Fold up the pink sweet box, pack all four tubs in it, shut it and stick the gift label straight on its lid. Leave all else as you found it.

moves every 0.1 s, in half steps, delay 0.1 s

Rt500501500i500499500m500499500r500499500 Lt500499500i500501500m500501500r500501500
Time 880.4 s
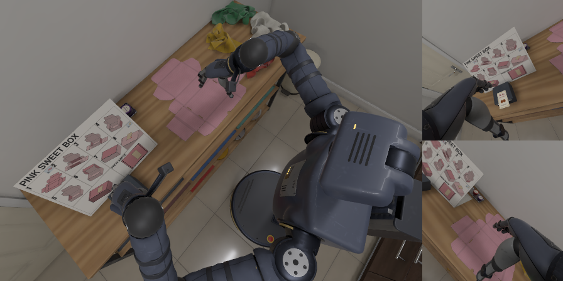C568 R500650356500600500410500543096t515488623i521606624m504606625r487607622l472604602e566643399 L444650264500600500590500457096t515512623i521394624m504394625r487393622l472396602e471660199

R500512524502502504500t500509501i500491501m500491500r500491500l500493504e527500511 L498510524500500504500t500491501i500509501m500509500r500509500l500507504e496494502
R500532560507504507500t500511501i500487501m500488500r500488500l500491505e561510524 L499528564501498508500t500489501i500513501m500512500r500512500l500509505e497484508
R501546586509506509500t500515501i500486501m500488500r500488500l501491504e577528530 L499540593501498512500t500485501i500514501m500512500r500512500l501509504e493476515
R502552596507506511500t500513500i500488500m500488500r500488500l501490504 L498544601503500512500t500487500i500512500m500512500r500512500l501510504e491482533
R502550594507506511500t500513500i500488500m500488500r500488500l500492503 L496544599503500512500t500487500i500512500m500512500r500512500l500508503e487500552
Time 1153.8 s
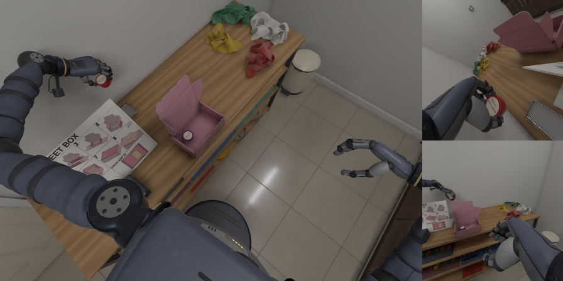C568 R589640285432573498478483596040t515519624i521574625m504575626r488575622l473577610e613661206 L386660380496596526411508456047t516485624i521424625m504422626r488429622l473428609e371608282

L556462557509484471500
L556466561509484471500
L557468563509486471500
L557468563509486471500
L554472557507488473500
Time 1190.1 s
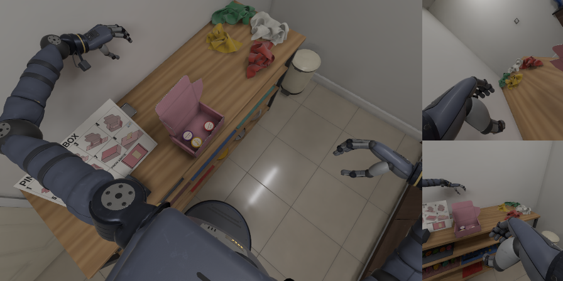C568 R589640285432573498478483596040t515519624i521574625m504575626r488575622l473577610e614661205 L409645404526588539432546442068t515495624i521412625m504412625r488411621l473411609e377610295

hold
hold
L486530485497506508500t500503500i500496500m500497500r500497500l500496498
L473560471492512517500
L466574465490516519500m500497500
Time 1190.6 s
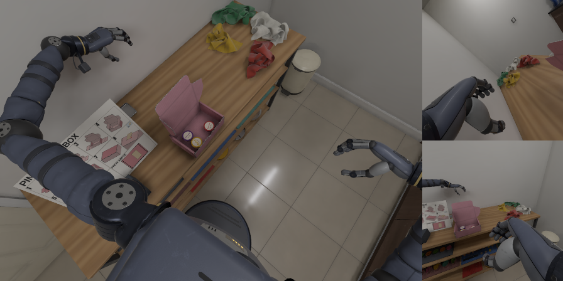C568 R589640285432573498479483596040t515519624i521574625m504575626r488575622l473577610e614661205 L407650402523590537429542444071t515496624i521410625m504411625r488410621l473410609e377610295

L466574465490516519500
L466576465490514519500
L466574465490514519500
L466574463490516519500
L468574463490516519500
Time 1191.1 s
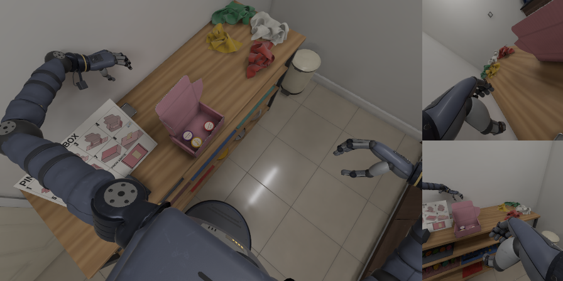C568 R589640285432573498479483596040t515519624i521574625m504575626r488575622l473577610e614661205 L397670392511596526416523452074t515498624i521408625m504409625r488409621l473410609e377611295

L466574465490514519500
L464572463490514521500
L462568460492514519500
L461564454492512517500
L457558448493510515500
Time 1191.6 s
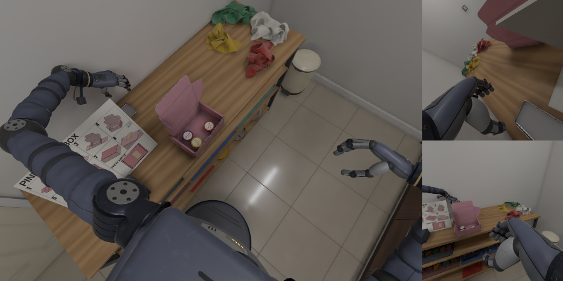C568 R589640285432573498479483596040t515519624i521574625m504575626r488575622l473577610e614661205 L387689382497598517407504463074t515498624i521408625m504409625r488409621l473410609e378613296

L452548445495510513500
L448538439495508511500
L445528435497506508500
L445520433499504506500e485480473
L443514431498502504500e485482471
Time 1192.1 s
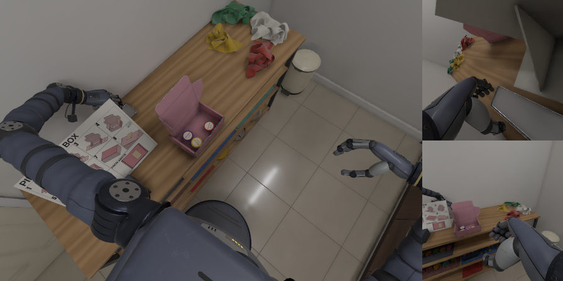C568 R589640285432573498479483596040t515519624i521574625m504575626r488575622l473577610e614661205 L373700365489598514405493470074t515498624i521408625m504409625r488409621l473410609e376610293

L443508429
L443506429498502502500
L443508429
L445506429
L443506429500502502500
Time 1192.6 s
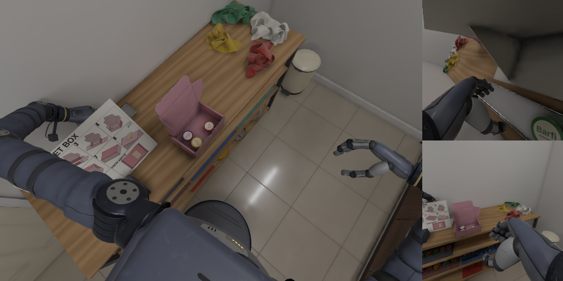C568 R589640285432573498479483596040t515519624i521574625m504575626r488575622l473577610e613661205 L358703347487598514405491471074t515498624i521408625m504409625r488409621l473410609e373605286

L443508429
L445514433
L452518441500500502500
L472514465
L491506489
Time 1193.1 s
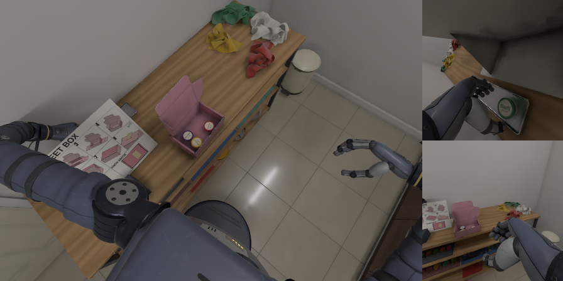C568 R589640285432573498478483596040t515519624i521574625m504575626r488575622l473577610e613661205 L344706330486598514405490472074t515498624i521408625m504409625r488409621l474410609e372604283

hold
hold
L498524496
L495548494
L496552498
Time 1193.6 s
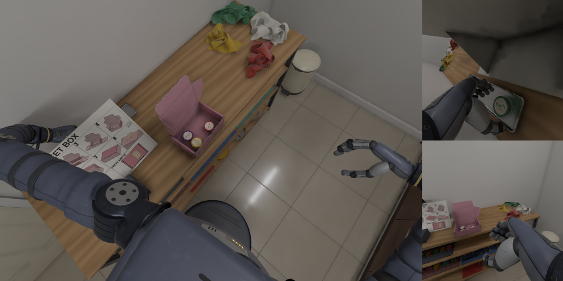C568 R589640285432573498479483596040t515519624i521574625m504575626r488575622l473577610e613661205 L343709329486598514405490472074t515498624i521408625m504409625r488409621l474410609e372606284

L496542502
L500524500
hold
L500498498
hold
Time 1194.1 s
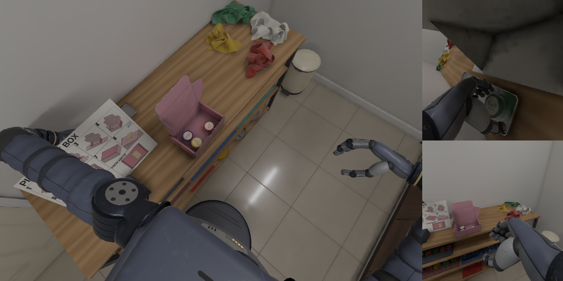C568 R589640285432573498479483596040t515519624i521574625m504575626r488575622l473577610e613661205 L343717329485598514405490472074t515498624i521408625m504409625r488409621l474410609e375614291

Lt500495500i500505500m500504500r500505500l499503500
Lt500487500i500513500m500512500r500512500l499511500
L500502500i500513500m500512500r500512500
Lt500488500i500512500m500512500r500512500
Lt500498500i500501500m500501500r500505500
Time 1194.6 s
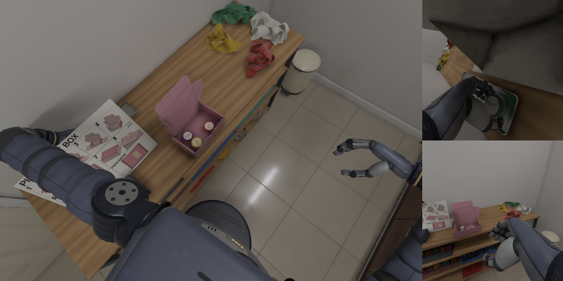C568 R589640285432573498479483596040t515519624i521574625m504575626r488575622l473577610e613661205 L343717329485598514405490472052t515486624i521421625m504420625r488420621l473422609e375614291

Lt500494500i500502500m500500499r500504500l500501500
Lt501488498i499504499m500501499
Lt501487498i499507499m500503499
Lt501487498i499509499m500506499r500502500l500502500
Li500510499m501507499r500503500l500503500
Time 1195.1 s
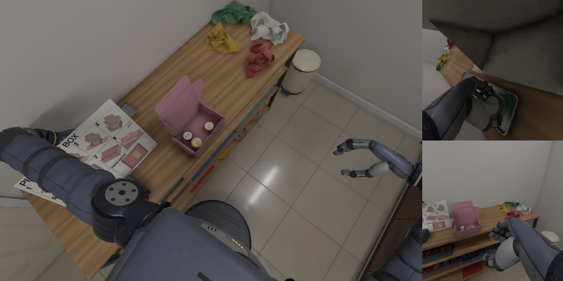C568 R589640285432573498479483596040t515519624i521574625m504575626r488575622l473577610e613661205 L343717329485598514405490472048t515483624i521421625m504420625r488425621l473423609e375614291

L500494498
Re500502500 L500458498t500487498e492462481
L502418502e484428463
L512396515502502502500
L525400532504502502500
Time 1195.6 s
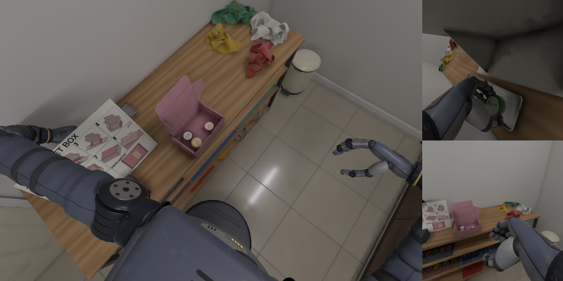C568 R589640286432573498478483596040t515519624i521574625m504575626r488575622l473577610e613661205 L343706329485598514405489472047t515483624i522422625m504421625r488428621l473425609e374606287

L535412545506502501500
L538420554506504503500
L540424558508504503500
L542426560508502501500
L546430560508500499500
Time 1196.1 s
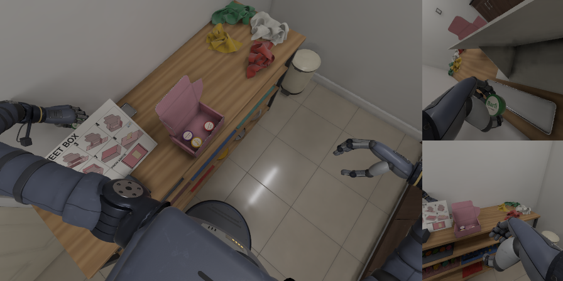C568 R589640286432573498478483596040t515519624i521574625m504575626r488575622l473577610e613661205 L352683342482596520404488474047t515483624i522422625m504421625r488428621l473425609e374589279

L550434559508496497500
L552438561509492493500
L555442565511488489500
L561450564510484483500e500498498
L563456564508480477500e496510500
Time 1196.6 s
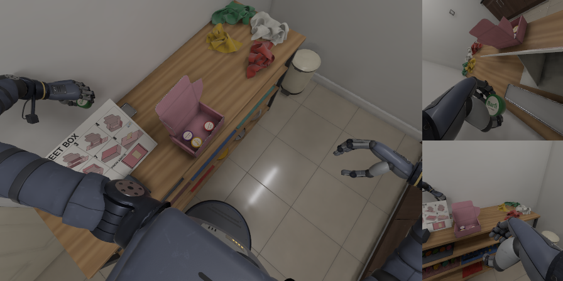C568 R589640285432573498479483596040t515519624i521574625m504575626r488575622l473577610e613661205 L366667359486595527406496466047t515483624i522422625m504421625r488428621l473425609e377581279

L565460566508480475500
L565464568508482475500
L565466570506486475500
L565468570506486475500
L565468570506488475500
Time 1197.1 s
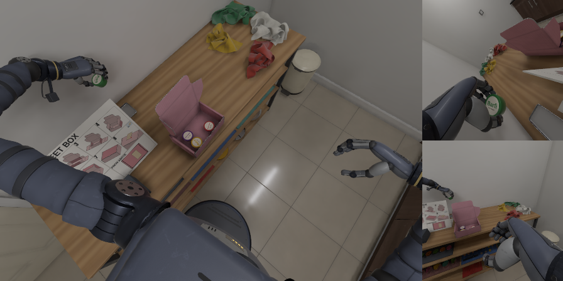C568 R589640285432573498479483596040t515519624i521574625m504575626r488575622l473577610e613661205 L384657378503595531414518452047t515483624i522422625m504421625r488428621l473425609e377584283

L563468570508488475500
L564468572506488475500
L566468572506488477500
L569470565508490477500
L574468557512494477500
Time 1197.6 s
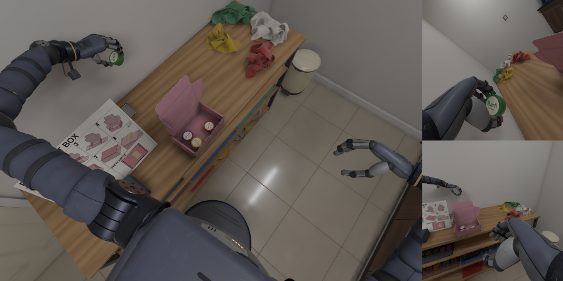C568 R589640285432573498479483596040t515519624i521574625m504575626r488575622l473577610e613661205 L402648397520591536426538444047t515484624i522422625m504421625r488428621l473425609e378593292

L581466542516498476500
L587464527518500478500
L594464515520502480500
L595464504520504482500
L594464498518502480500
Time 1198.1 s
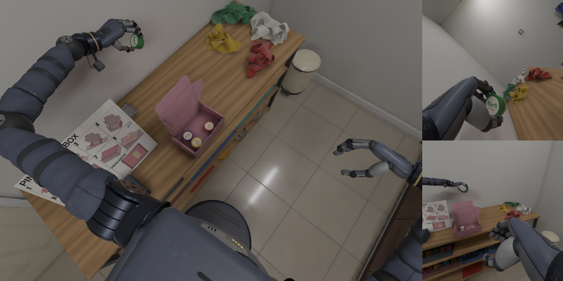C568 R589640285432573498478483596040t515519624i521574625m504575626r488575622l473577610e613661205 L426639406537579548436559451047t515484624i522423625m504421625r488428621l473425609e379603296

L594464492516500480500
L593466484512498481500
L594468476508498481500t501486498m500505500
L593474468504498481500
L587482463500498484500
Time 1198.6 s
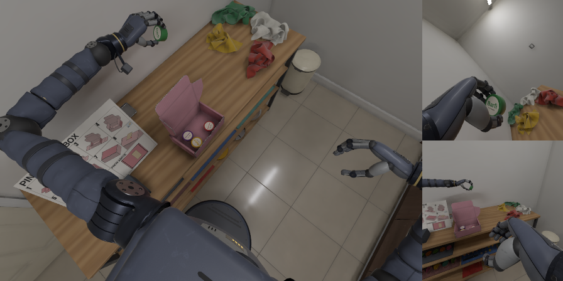C568 R589640285432573498478483596040t515519624i521574625m504575626r488575622l473577610e614661205 L451629402549566557448575458047t515484624i522423625m504421625r488428621l473425609e378608296

L559490470497498490500
L530496483
L513500491498500498500
L511502491
L513500491498500498500
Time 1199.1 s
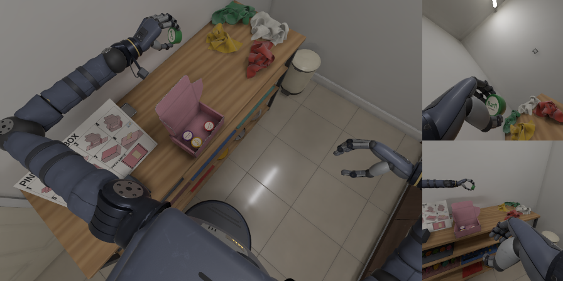C568 R589640285432573498478483596040t515519624i521574625m504575626r488575622l473577610e613661205 L463628397552564556454577456047t515484624i522423625m504421626r488428621l473425609e379610297

L515498490
L515498490
L513500491498498498500
L513500489
L513502489498500498500
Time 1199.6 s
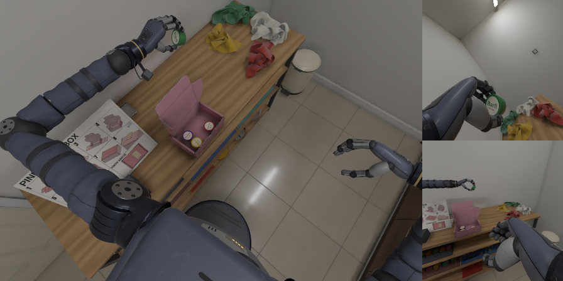C568 R589640285432573498479483596040t515519624i521574625m504575626r488575622l473577610e613661205 L467628394553565555455576454047t515484624i522423625m504421626r488428621l473425609e379611297

L513502489
L513500489498498498500
L529504471494498499500
L553512446488500501500
L563520427484502504500
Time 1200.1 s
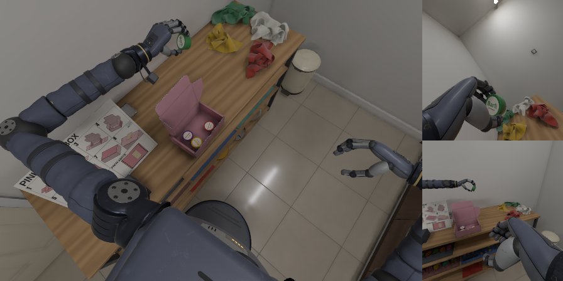C568 R589640286432573498478483596040t515519624i521574625m504575626r488575622l473577610e613661205 L473629389553567552455574450047t515484624i522423625m504421626r488428621l473425609e379611297

L558524420483504508500
L548532419479502512500
L540542422478500516500
L530552435478494518500
Re500500502 L519556450478486520500e514512521
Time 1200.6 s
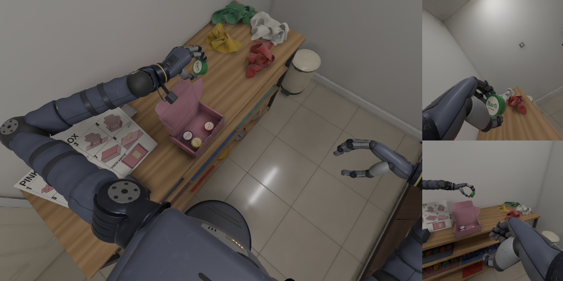C568 R589640285432573498478483596040t515519624i521574625m504575626r488575622l473577610e613661205 L486638368545580539448559438047t515484624i522423625m504421626r488428621l473425609e379612298

L510558463478482520500e519510526
L507562467478478524500
L503564472480478522500
L500562476480480520500
L498558476480480520500
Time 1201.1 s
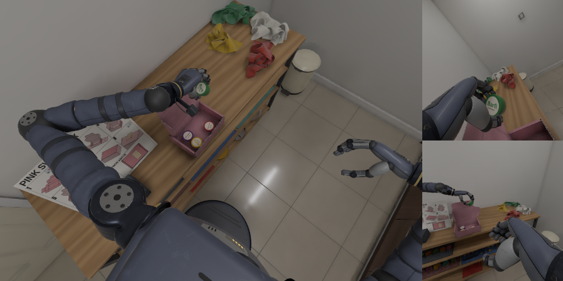C568 R589640285432573498479483596040t515519624i521574625m504575626r488575622l473577610e613661205 L487655359524593529452537420047t515484624i522423625m504421626r488428621l473425609e385617305

L494558479482478522500
L490560481482478522500
L488560483482480520500e529518527
L484560484482480520500
L482560484482480520500
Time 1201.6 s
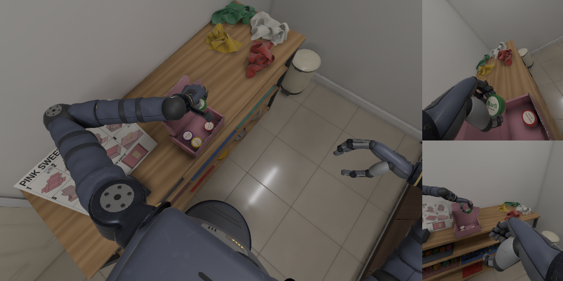C568 R589640285432573498479483596040t515519624i521574625m504575626r488575622l473577610e613661205 L484671353501599514464514408047t515484624i522423625m504421626r488428621l473425609e393623313

L482568484480480520500
L480576486482480520500
L483586494486484516500
L484594500491490509500
L488570503
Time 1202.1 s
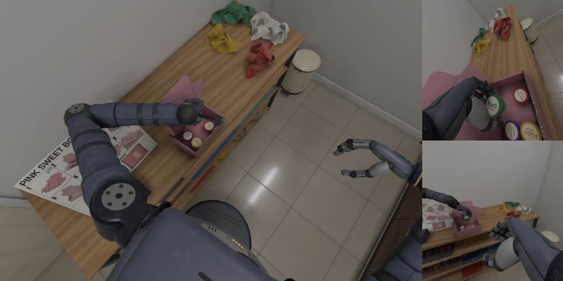C568 R589640285432573498479483596040t515519624i521574625m504575626r488575622l473577610e613661205 L479692349485599497479494402047t515484624i522423625m504421626r488428621l473425609e400630318

L494530501
hold
hold
L502498500
hold
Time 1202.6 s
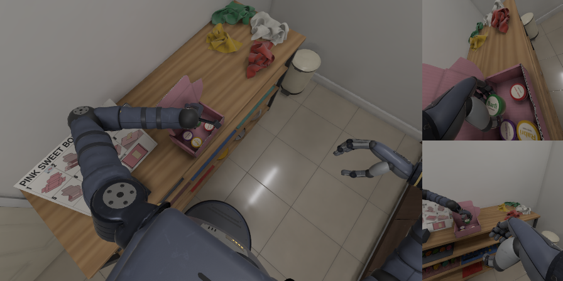C568 R589640285432573498479483596040t515519624i521574625m504575626r488575622l473577610e613661205 L478698349484599496480493402047t515484624i522423625m504421626r488428621l473425609e401633317

L500508500
L500536500500502500500e504506502
L500562500e506514501
L500566502500502500500
L500560500
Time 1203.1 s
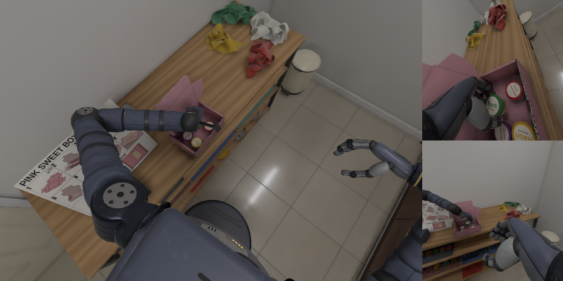C568 R589640285432573498479483596040t515519624i521574625m504575626r488575622l473577610e613661205 L478707350484599497479493402047t515484624i522423625m504421626r488428621l473425609e402635318

L498550500
L500538498
L500520498
hold
hold
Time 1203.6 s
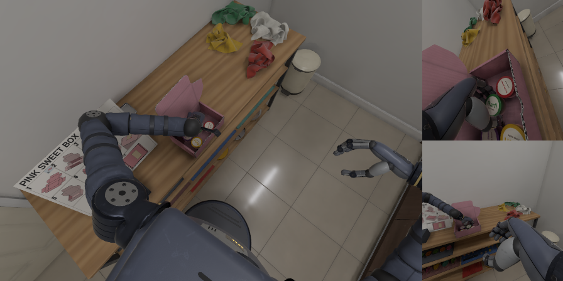C568 R589640285432573498479483596040t515519624i521574625m504575626r488575622l473577610e613661205 L478717350484599497479493403047t515483624i522423625m504421626r488428621l473425609e404640317

hold
Lt501491499i500505500m500504499
Lt500498500i500501500m500501500
L500500500t500501500i500499500m500499500r500499500l500499500
Lt500503500i500498500m500498500r500497500l500497500
Lt500504500i500497500m500496500r500496500l500496500
